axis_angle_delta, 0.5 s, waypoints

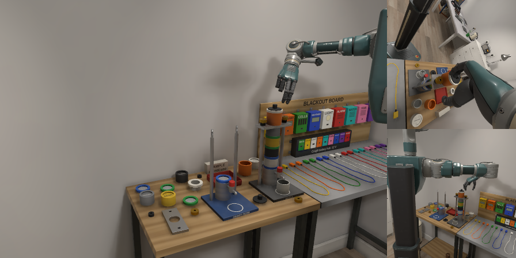R 407 -425 363, 19 11 -98, -28 96 5, 61, tips 15 9 124, 23 85 126, 7 85 125, -10 40 66, -22 39 60. Base. Camera 93 777 595, 51 -81 -29, -85 -53 -1

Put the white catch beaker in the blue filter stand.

position: 6.1 -3.4 -1.7; rotation: -0.10 -0.08 -0.99 25.4; gripper: 6.2; thumb: 0.0 0.0 0.0; index: 0.0 0.0 0.0; middle: 0.0 0.0 0.0; ring: 0.0 0.0 -0.1; little: 0.0 0.0 0.0
